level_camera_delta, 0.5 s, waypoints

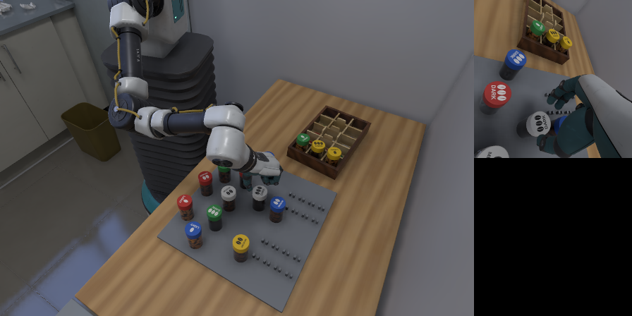R 60 639 517, 1 100 0, 88 -1 48, 48, tips 15 15 124, 24 78 125, 6 79 126, -10 40 66, -22 39 60. Base. Camera 757, 0 72 69, 100 0 0

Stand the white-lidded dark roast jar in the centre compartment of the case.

R500537499500500500500t500500500i500501500m500501500r500500499l500500500 B500500500
